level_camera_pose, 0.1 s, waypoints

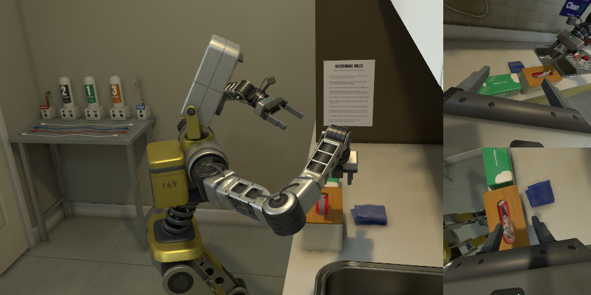R 294 682 1334, 11 86 50, 98 -1 -21, 60. L 198 588 1625, 73 42 -53, -59 0 -81, 110. Base. Camera 881, -3 38 92, 100 8 0
R573671583511586550598499479060 L549647656573542447441500419110 B500500500

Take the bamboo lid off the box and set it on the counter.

R561664575509587549598500481060 L549647656573543447441500419110
